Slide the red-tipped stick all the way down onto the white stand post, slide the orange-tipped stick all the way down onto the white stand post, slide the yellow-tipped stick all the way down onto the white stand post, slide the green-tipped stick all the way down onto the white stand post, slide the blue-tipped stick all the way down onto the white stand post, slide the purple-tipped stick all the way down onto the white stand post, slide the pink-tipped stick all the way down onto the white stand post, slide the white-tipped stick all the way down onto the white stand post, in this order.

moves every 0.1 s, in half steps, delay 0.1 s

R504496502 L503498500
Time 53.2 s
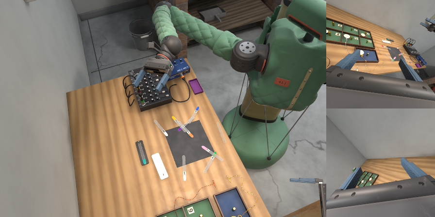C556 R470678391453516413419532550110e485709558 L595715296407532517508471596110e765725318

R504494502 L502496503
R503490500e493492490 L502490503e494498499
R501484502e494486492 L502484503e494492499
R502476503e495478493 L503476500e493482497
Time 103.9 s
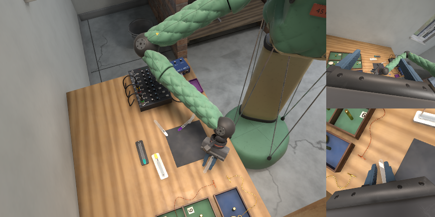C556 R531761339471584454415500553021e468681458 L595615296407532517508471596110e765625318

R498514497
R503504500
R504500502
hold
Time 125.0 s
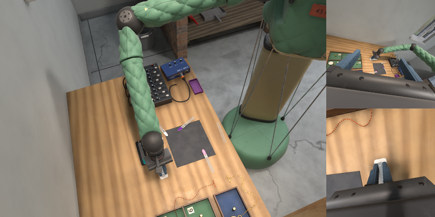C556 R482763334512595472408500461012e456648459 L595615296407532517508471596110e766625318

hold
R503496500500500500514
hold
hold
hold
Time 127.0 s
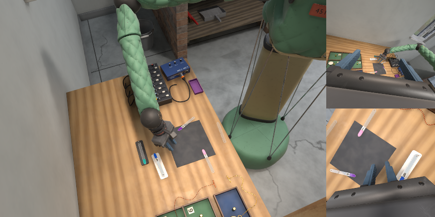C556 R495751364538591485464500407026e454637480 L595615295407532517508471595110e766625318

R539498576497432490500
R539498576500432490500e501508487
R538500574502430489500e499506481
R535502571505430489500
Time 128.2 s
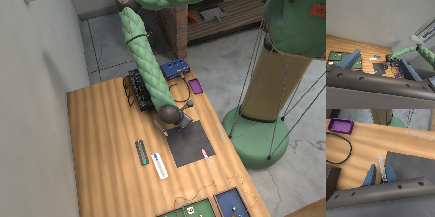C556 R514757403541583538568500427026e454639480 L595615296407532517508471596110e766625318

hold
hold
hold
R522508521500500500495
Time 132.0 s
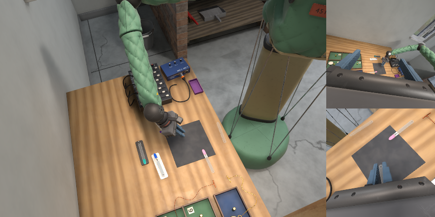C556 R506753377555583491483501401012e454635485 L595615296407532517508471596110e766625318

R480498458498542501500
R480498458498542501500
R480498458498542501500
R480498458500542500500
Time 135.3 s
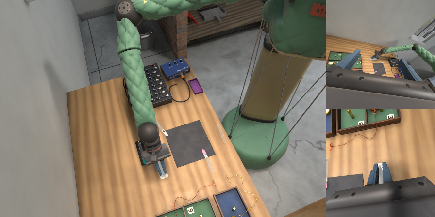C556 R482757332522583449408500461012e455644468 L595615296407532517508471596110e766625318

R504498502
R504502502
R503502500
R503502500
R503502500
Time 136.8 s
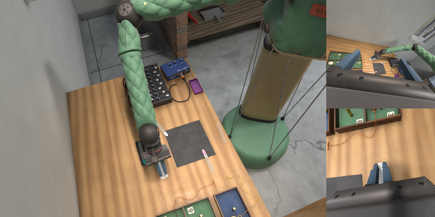C556 R482760332522583449408500461012e455646467 L595615296407532517508471596110e766625318

hold
hold
hold
R504502502
R504508502
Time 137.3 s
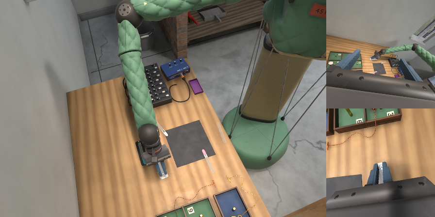C556 R482760332522583449408500461012e455646467 L595615296407532517508471596110e766625318

R504508502
R503504500
hold
R502498503
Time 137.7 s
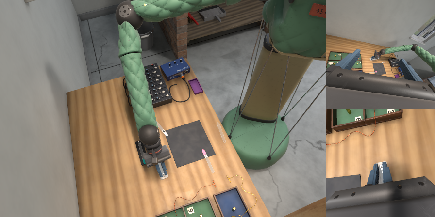C556 R482762332522583449408500461012e455647466 L595615296407532517508471596110e766625318

R502496503
hold
R503496500500500500514
hold
hold
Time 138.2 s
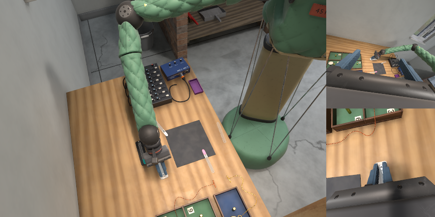C556 R482762332522583449408500461012e455647466 L595615296407532517508471596110e766625318

hold
hold
hold
R500468510
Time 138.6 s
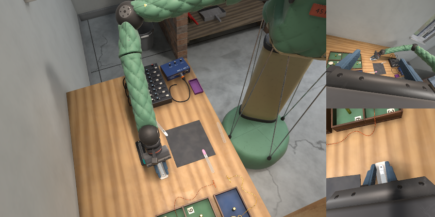C556 R482762332522583449408500461026e455647466 L595615296407532517508471596110e766625318

R504444517
R537436528497502500500
R580452534
R612470534496504498500
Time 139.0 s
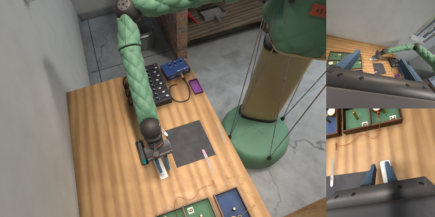C556 R487753336521582448407500462026e455642471 L595615296407532517508471596110e766625318

R626492529494506499500
R629504526493506497500e506530484
R626506526495506496500e507536478
R622514527496504498500
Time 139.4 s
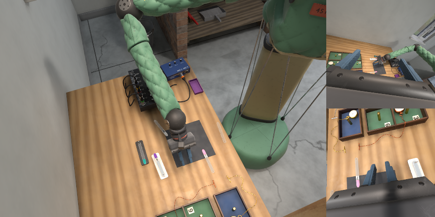C556 R512751342520580444406500466026e455644474 L595615296407532517508471596110e766625318

R612522526496504498500
R585522520
R556518514497502500500
R529508506
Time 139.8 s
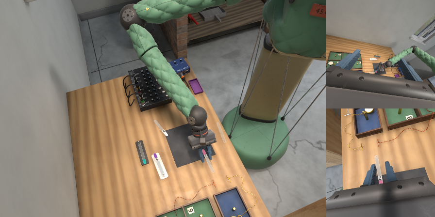C556 R533756347520579442405500468026e457654471 L595615296407532517508471596110e766625318

hold
R503498500
hold
hold
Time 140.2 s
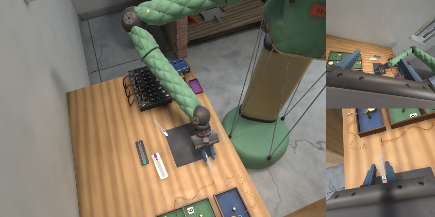C556 R535757347520578441405500469026e458656471 L595615296407532517508471596110e766625318

hold
R511508478500498500494
R519522455
R521530451501498502500e515540438
R518532463501498502500e515534448
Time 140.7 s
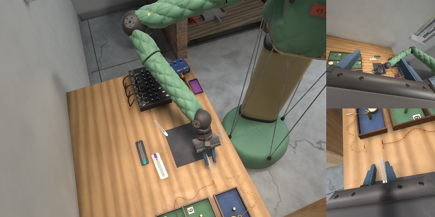C556 R537759342520578441405500468026e459660466 L595615296407532517508471596110e766625318

R509524481e511524468
R505516497e507516483
R502506503
L503496505
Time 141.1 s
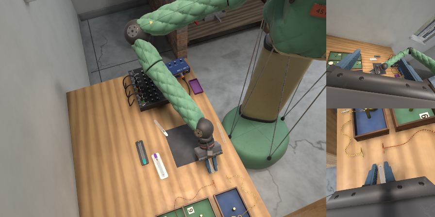C556 R538765337520579442406500467020e461664460 L595615295407532517508471595110e766625318

hold
hold
hold
hold
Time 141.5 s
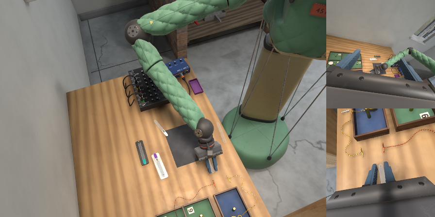C556 R538765337520579442406500467020e461665460 L595615296407532517508471596110e766625318

hold
R504500502500500500497
L504496502
hold
R502500503500500500497
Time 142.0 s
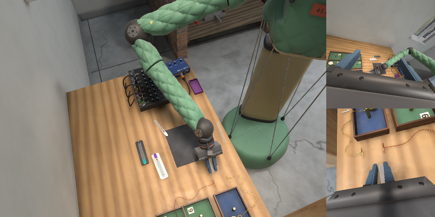C556 R538765337521578441406500467017e461665460 L595615296407532517508471596110e765625318

hold
R502500503500500500497
hold
hold
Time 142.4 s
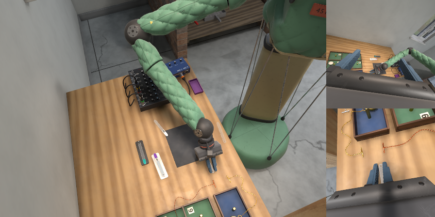C556 R538765337521578441406500467013e461665461 L595615296407532517508471596110e766625318

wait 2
R500484503501500502496
R492464503
R471436504500498500500
R444424508500498500504
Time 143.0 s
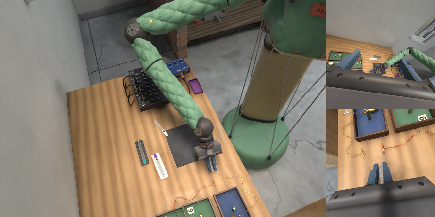C556 R538764337520579441406500467012e460663461 L595615296407532517508471596110e765625318

R415446511500496500500e478430528
R392478513500496500500e483438524
R376496512500496500500
R373502511500494500500
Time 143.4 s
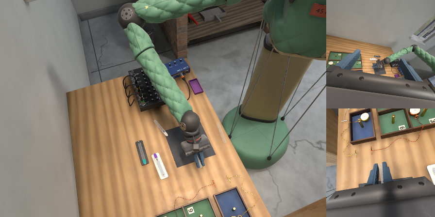C556 R521752339522579442406500465012e456649469 L595615296407532517508471596110e766625318

R376504512
R388502511500496500500
R414500510
R437498508
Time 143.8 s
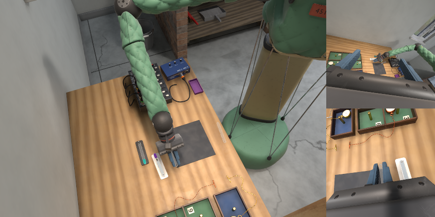C556 R495754341524579443408500461012e454640475 L595615296407532517508471596110e766625318

R470498506
hold
hold
hold
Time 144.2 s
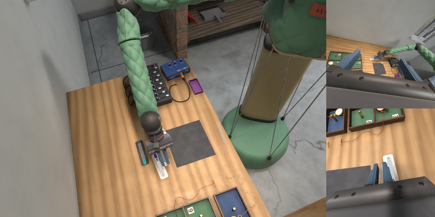C556 R486754342524579443408500461012e454639477 L595615296407532517508471596110e766625318

hold
hold
R506498501
hold
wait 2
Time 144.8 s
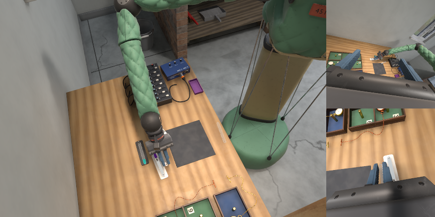C556 R486754342524579443408500461012e454639476 L595615296407532517508471596110e766625318

R493496480
R486498459e502518454
R485502454e503520449
R489504466e503518456
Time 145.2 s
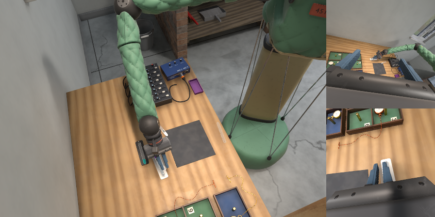C556 R484754336525579443408501461012e454640473 L595615296407532517508471596110e766625318

R494504485
R499504496
R504504502
R505504504 L503496505
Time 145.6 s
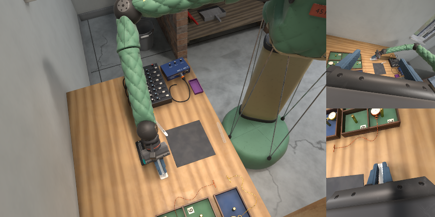C556 R482756333524579443408500461012e454642469 L595615296407532517508471596110e766625318

R502502503
hold
hold
hold
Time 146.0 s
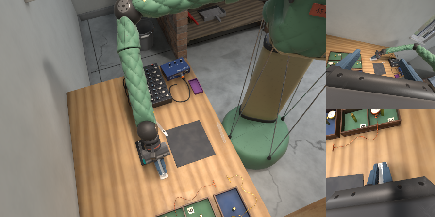C556 R482757333524579443408500461012e455642469 L595615296407532517508471596110e766625318

hold
R504496502
L504496502
R503500500
R503502500
R503502500
R504502502
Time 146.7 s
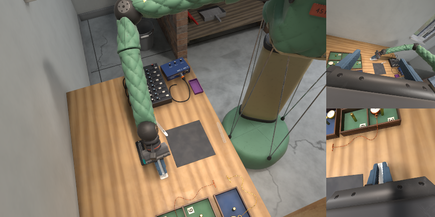C556 R482758333524579443408500461012e455643468 L595615296407532517508471596110e766625318

R504504502
hold
hold
hold
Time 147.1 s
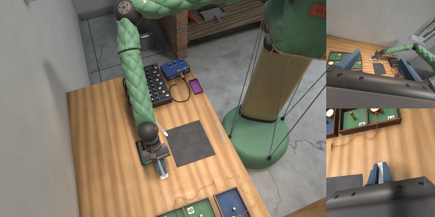C556 R483759333524579443408500461012e455643468 L595615296407532517508471596110e766625318

hold
hold
R501494502
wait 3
R503504500
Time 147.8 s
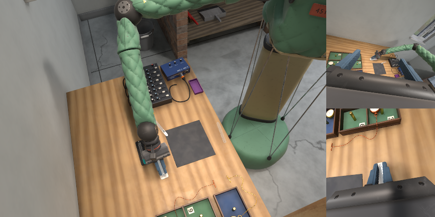C556 R482759333524579443408500461012e455643468 L595615296407532517508471596110e766625318

R503510500
R504510502
R502506503
hold
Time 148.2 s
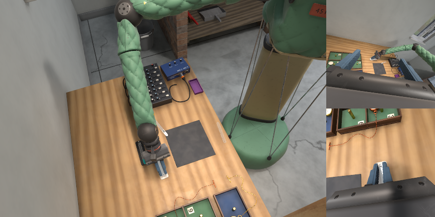C556 R482761333524579443408500461012e455644467 L595615296407532517508471596110e766625318

hold
hold
R504496502498500501514
hold
hold
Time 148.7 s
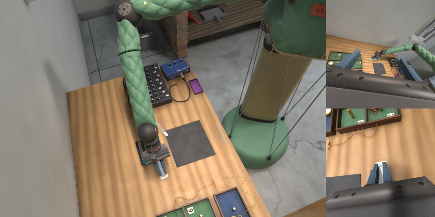C556 R482761333524578443408500461012e455644467 L595615296407532517508471596110e766625318

R503496500
hold
hold
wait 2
R502468506
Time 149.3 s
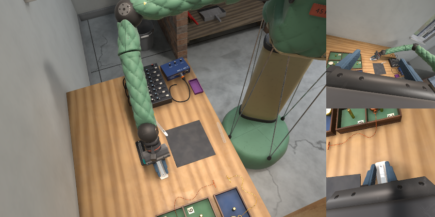C556 R482762333524578443408500461026e455644467 L595615296407532517508471596110e766625318

R500436510
R495402518501508502500
R497392524503518500500
R496418530503528500500
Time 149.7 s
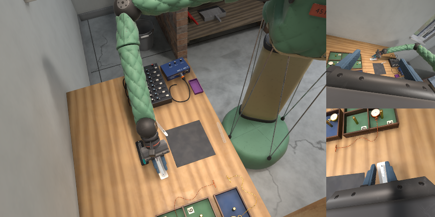C556 R482754334524578443408500461026e454639473 L595615296407532517508471595110e766625318

R498460531503536500500e501494529
R499484533503540500500e502508528
R497492534503544500500e503514522
R495494535502550499500e503512515
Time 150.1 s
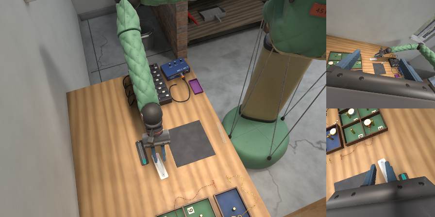C556 R480739341508580440401500486026e454634483 L595615296407532517508471596110e766625318

R498496538502556499500 L504498502
R497496544503562500500
R496498550504566499500
R495498552504570499500
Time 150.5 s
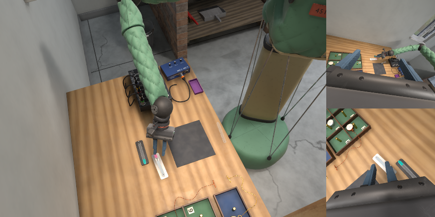C556 R479739349485581443403500525026e454635487 L595615296407532517508471596110e766625318

R494500553505572497500
R495500552505572497500
R496500554505572497500
R499500554503570498500
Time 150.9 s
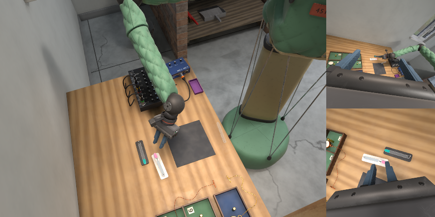C556 R477739360462583460428501570026e455637487 L595615296407532517508471596110e766625318

R498500556502572496500
R499502557504572495500
R499502557504572495500
R500504556504572495500e500518473
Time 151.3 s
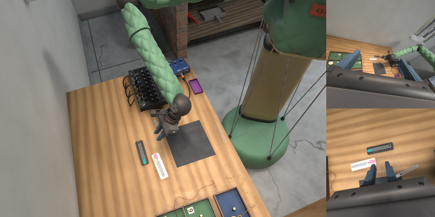C556 R476740371449585484472501596026e455641484 L595615296407532517508471596110e766625318

R500508556501570494500e501514477
R500514552501570494500
R503522552501572494500
R503524547499572496500
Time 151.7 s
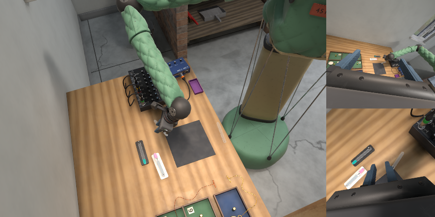C556 R476742382451587510522501597026e455642482 L595615296407532517508471596110e766625318

R504530544498570494500
R504538544498566494500
R503544542498560497500
R503546539499542498500
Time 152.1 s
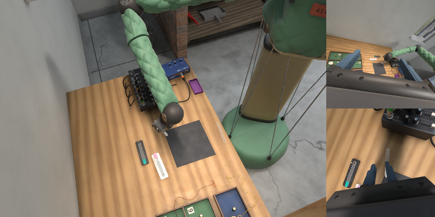C556 R476748390463588529563500578026e456645482 L595615296407532517508471596110e766625318

R502536530499522498500
R501520519
hold
R503496500500500500500
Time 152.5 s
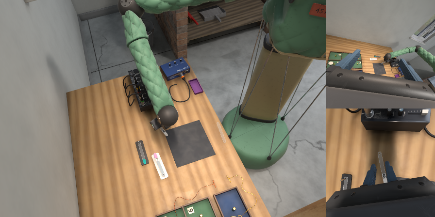C556 R476757397474589537581500559026e456646483 L595615296407532517508471596110e766625318

R503496500
hold
hold
hold
R501498502
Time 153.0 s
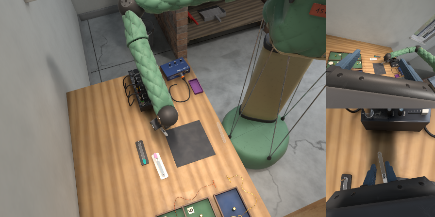C556 R476757397474589537581500558026e456647483 L595615296407532517508471596110e766625318

hold
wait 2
R487508524500500500494
R472522544
R472530547
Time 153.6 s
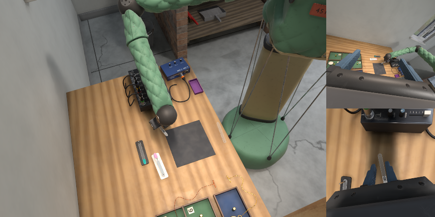C556 R473759401474589537581500558020e456646484 L595615295407532517508471595110e766625318

R481532533
R492524516
R497516507
hold
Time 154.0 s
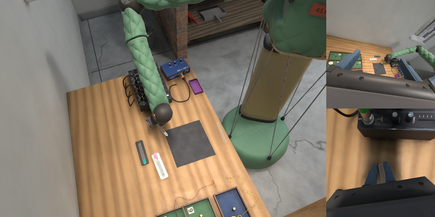C556 R470766406474589537581500558020e456644487 L595615296407532517508471596110e766625318

hold
hold
hold
R501500502500500500497
hold
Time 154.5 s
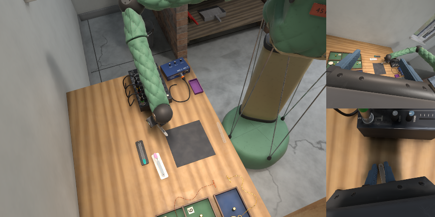C556 R470766406474589537581500558020e456645487 L595615296407532517508471596110e765625318

R503500500500500500497
hold
R504500502500498500497
hold
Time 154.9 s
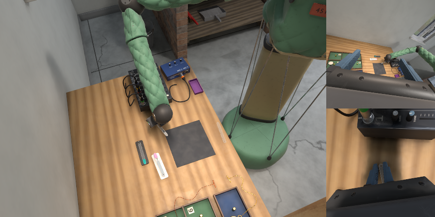C556 R470766406473589537581500558015e456645486 L595615296407532517508471596110e766625318

R502500503500500500497
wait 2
R502500503500500500496
R503500500500500500508
hold
